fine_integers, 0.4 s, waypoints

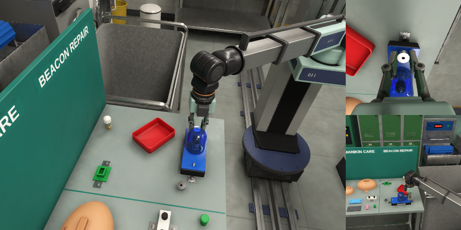R 626 -568 55, 0 0 -100, -14 99 0, 23. Camera 1228 -602 651, -73 -6 -68, -13 99 6
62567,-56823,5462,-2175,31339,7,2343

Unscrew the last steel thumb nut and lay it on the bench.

62567,-56827,5466,-18104,25685,-14,1759
